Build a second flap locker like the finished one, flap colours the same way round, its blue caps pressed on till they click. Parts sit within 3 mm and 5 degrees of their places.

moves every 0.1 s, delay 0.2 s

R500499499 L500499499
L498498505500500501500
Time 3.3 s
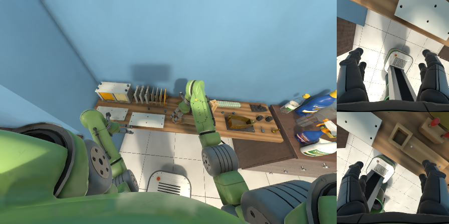C557 R520657345488599504589509545126t518426647i518574647m482574647r482426647e540607267 L420667319509599514597488522126t518574647i518426647m482426647r482574647e451632248

L494496514500501502500
R501500499e500501500 L489493526500502503500e486494523
L485491536500503504500
L482489542500503504500
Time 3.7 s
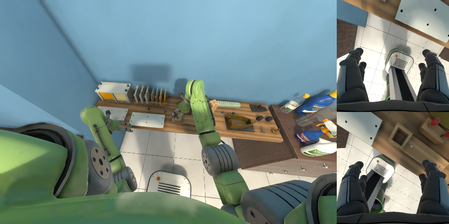C557 R520657345488599504589509545126t518426647i518574647m482574647r482426647e540607268 L417666324507599514597490521126t518574647i518426647m482426647r482574647e449632251

L481489544500503505500
L481488544500503505500
L482488543501503505500
L484488537501503505500
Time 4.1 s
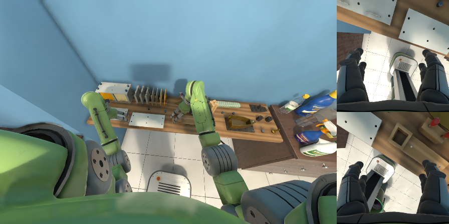C557 R520657345488599504589509545126t518426647i518574647m482574647r482426647e540608267 L409662345501599512599497516126t518574647i518426647m482426647r482574647e439628272

L488491528501502504500
L493494517e493498517
Le497501508
hold
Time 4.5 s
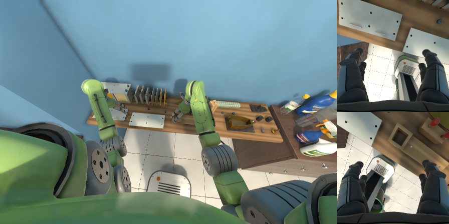C557 R520657345488599504589509545126t518426647i518574647m482574647r482426647e540608267 L403658358496599513599502513126t518574647i518426647m482426647r482574647e435624283

hold
hold
L501499499
hold
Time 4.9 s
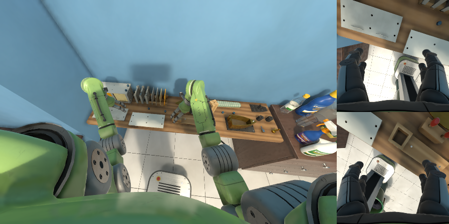C557 R520657345488599504589509545126t518426647i518574647m482574647r482426647e540608267 L403657358496599513599502514126t518574647i518426647m482426647r482574647e434624284

hold
L502498498
hold
L501499498
hold
B501499499
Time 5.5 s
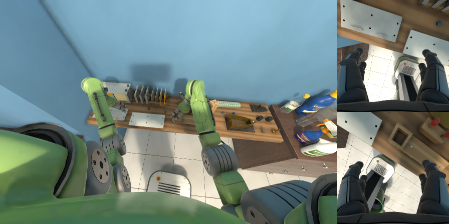C557 R520656345488599504589509545126t518426647i518574647m482574647r482426647e540608267 L404657358496599513599502513126t518574647i518426647m482426647r482574647e435624284

B507496494
B518490485
B530483476
B539478469
B544475465
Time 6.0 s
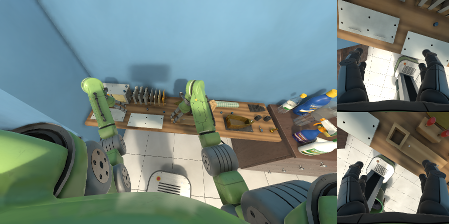C557 R521656346489599505589508545126t518426647i518574647m482574647r482426647e545608271 L405657359497599514599501514126t518574647i518426647m482426647r482574647e439624289

B546474463
B543475465
B536480470
B526485478
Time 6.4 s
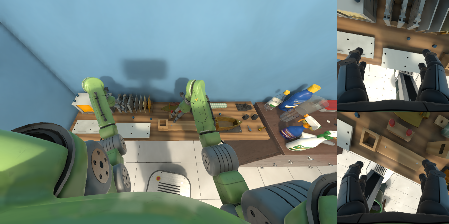C557 R520657345488599504589509545126t518426647i518574647m482574647r482426647e542607267 L404658357496599513599502513126t518574647i518426647m482426647r482574647e436624285

B514492488
hold
hold
hold
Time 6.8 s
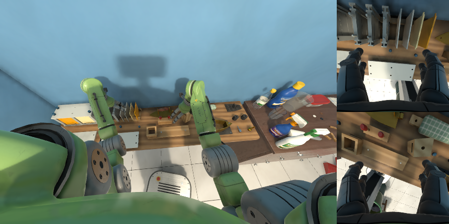C558 R519657343488599504589509545126t518426647i518574647m482574647r482426647e538608264 L402657356496599513599503514126t518574647i518426647m482426647r482574647e433624281

hold
hold
hold
hold
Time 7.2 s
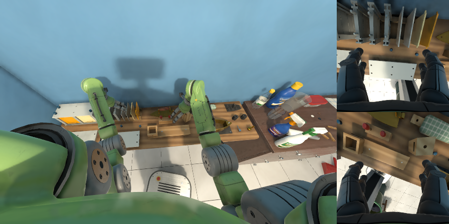C557 R520656346488599504589508545126t518426647i518574647m482574647r482426647e541608268 L404657358496599514599502513126t518574647i518426647m482426647r482574647e436624285

hold
hold
hold
L500501501t500495500i500505500m500505500r500495500
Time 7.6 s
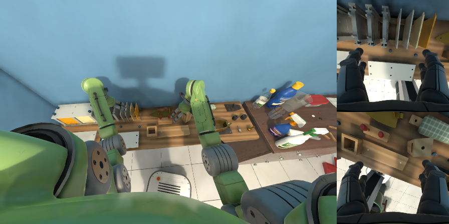C557 R520657345488599504589509545126t518426647i518574647m482574647r482426647e539608267 L403657357496599513599502513126t518574647i518426647m482426647r482574647e434624283

L500502504t500489500i500511500m500511500r500489500
L500502504500501501500t500488500i500512500m500512500r500488500
L499502503t500490500i500511500m500511500r500489500
L498502503t500494500i500511500m500511500r500489500
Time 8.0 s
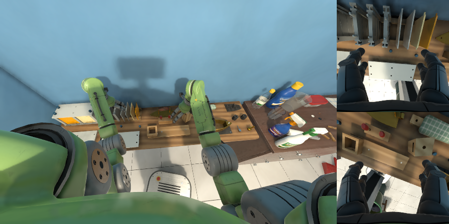C557 R520657345488599504589509545126t518426647i518574647m482574647r482426647e540608267 L403658359496599513599502513116t518566647i518434647m482434647r482566647e434624285

L498502502t500495500i500511500m500511500r500489500
L499502502500500501500t500495500i500511500m500511500r500489500
L499502503t500494500i500511500m500511500r500489500
L499502503t500493500i500511500m500511500r500489500
